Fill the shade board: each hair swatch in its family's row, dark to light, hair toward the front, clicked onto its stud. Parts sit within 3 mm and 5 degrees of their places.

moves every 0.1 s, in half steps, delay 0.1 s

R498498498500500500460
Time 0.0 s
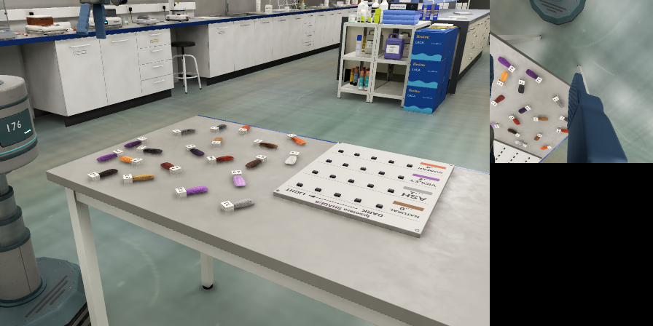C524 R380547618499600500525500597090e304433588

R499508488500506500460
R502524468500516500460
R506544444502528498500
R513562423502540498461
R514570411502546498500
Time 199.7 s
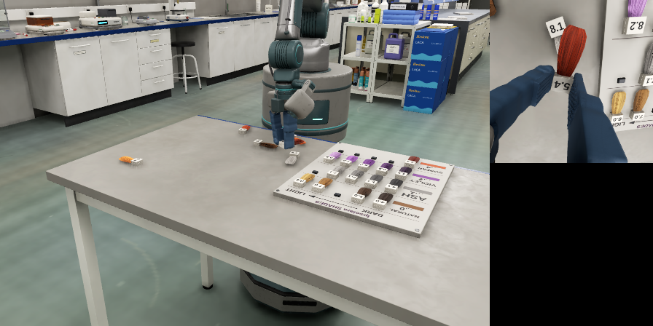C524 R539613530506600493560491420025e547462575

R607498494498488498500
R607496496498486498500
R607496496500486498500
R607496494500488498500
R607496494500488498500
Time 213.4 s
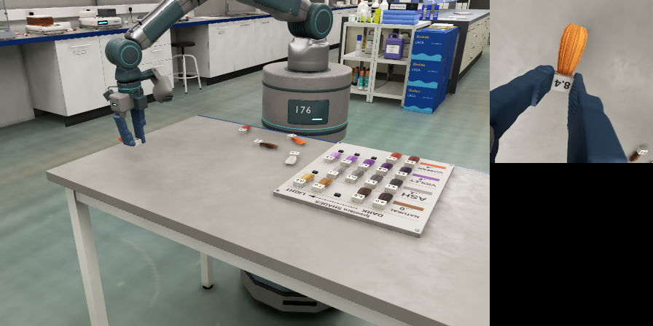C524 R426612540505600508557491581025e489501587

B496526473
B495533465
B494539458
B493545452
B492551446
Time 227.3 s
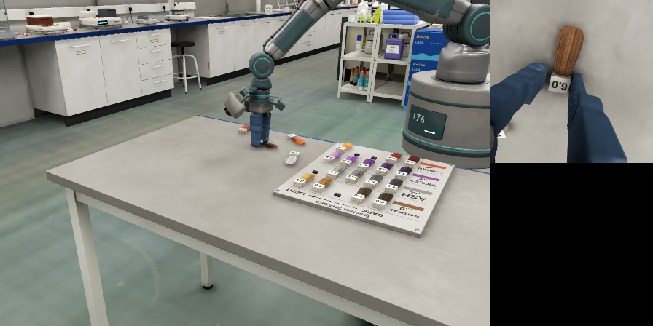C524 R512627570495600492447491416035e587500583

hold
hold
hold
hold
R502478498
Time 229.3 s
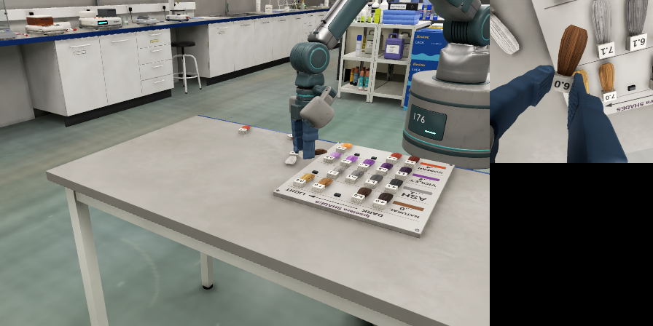C524 R547612502504600493551492414025e607486546

R556498398498452500500
R554498399498454500500
R546506415500460500500
R536518434500468500500
R523526458498480498500
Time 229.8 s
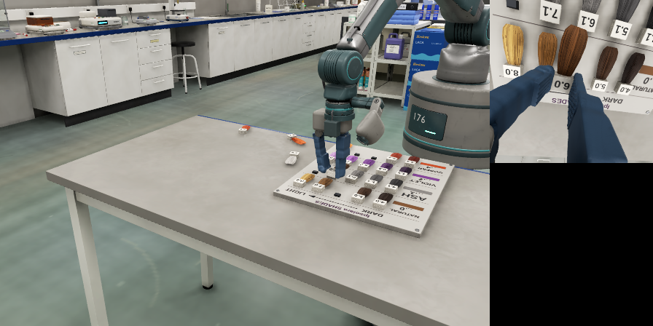C524 R560614477506600496580492441025e613494532

R512528479498490500500
R507516495498496500500
R502502500
hold
hold
hold
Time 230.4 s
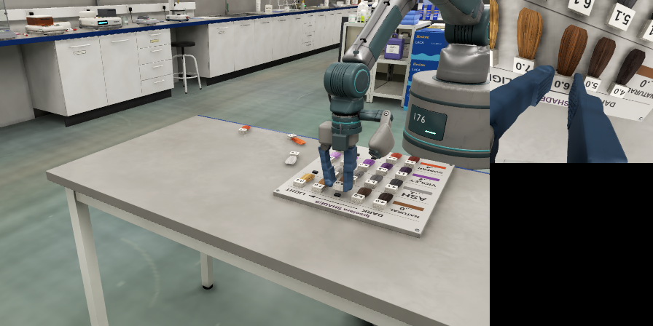C524 R561618474507600495583491445025e613497530

hold
R499496506
R499496508
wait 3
R502500502
R502504502
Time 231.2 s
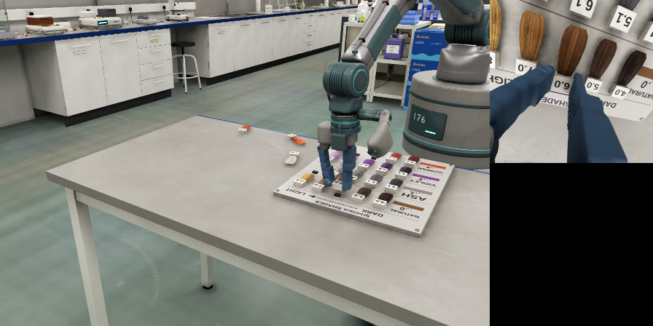C524 R561618474507600495583491445025e613497530

R500506502500500502500
R500508504
R502508504
R502508504
R502508502
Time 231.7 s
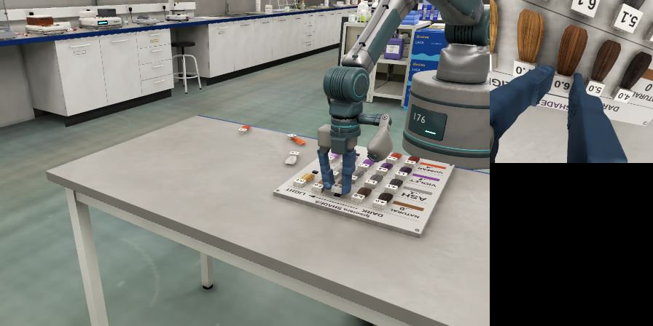C524 R561621475506600495583492445025e613499530

R500508502
R500508502
R502508502
R502508502
R502512502
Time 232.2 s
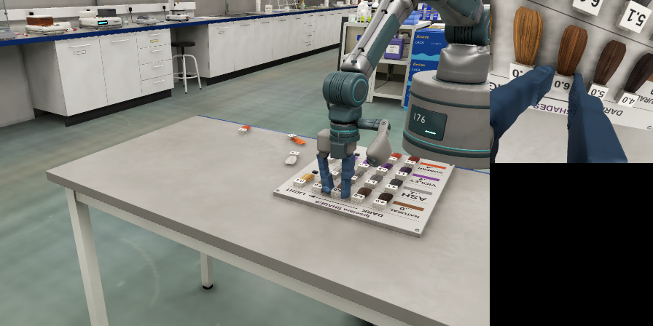C524 R561623475506600495583492445025e612501529

R502518502
R502522502
R500498502500500500500
hold
R502498502
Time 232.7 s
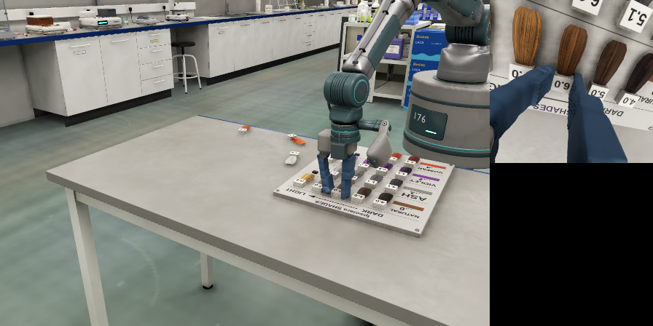C524 R561624475506600495583492445025e612501529

hold
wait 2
R502494502
R502490502
hold
hold
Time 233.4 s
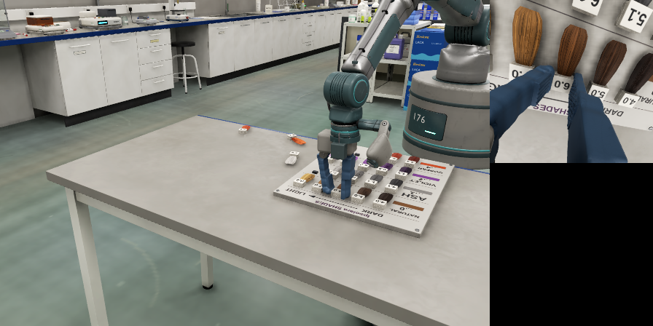C524 R561624475506600495583493445025e613500529

R504490502500500498510
R504490502500500498506
hold
hold
R500498504
hold
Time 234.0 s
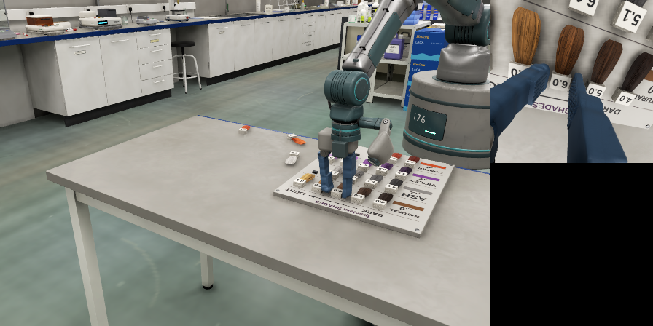C524 R561623474506600495583492445031e613500529

hold
R502498502
hold
hold
R502476504
R501454506500502500500
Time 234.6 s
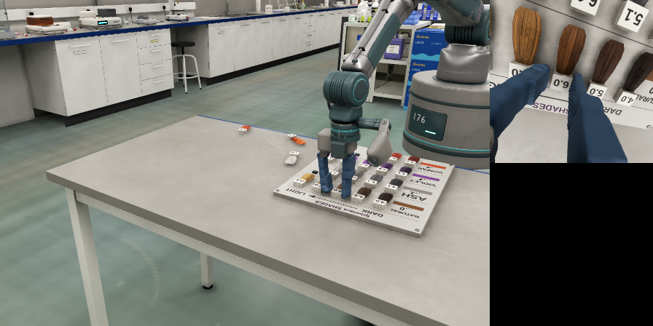C524 R561620474507600495583492444031e613499530

R496442514500514502500
R493450525500528500500
R489468539498542500500
R486488551500554500500
R482498554500560500500
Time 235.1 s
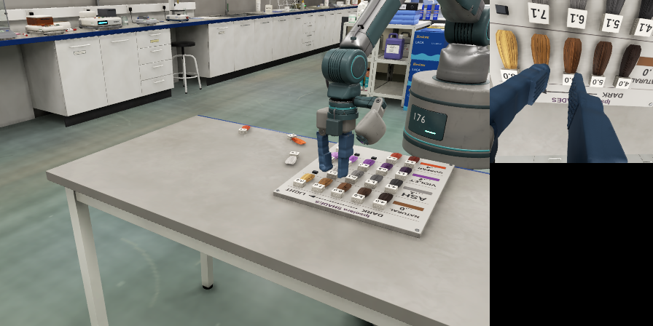C524 R559612482504600493562492422031e613489536

R484498554500560498500
R483496556500560500500
R484496554500560500500
R484498554500560500500
R484498554500560500500
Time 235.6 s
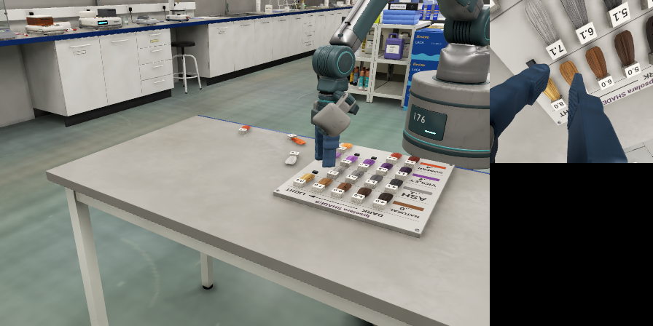C524 R554612497501600492509492401031e611483543

R484498554500560500500
R484498554500560500500
R484496554500560500500
R484496554500560500500
R484498554500560500500
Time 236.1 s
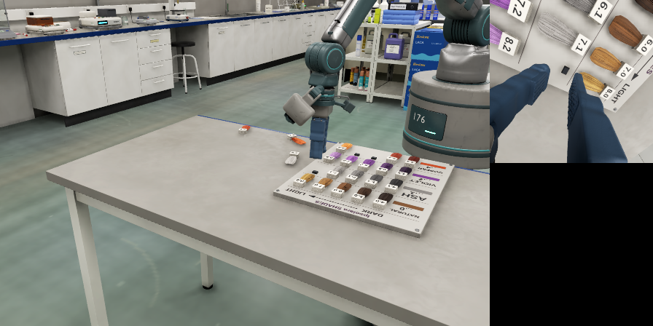C524 R549612511497600492453492412031e609479551

R484498554502560502500
R484498554502560502500
R484496554500560500500
R484498554500560500500
R484498554500560500500
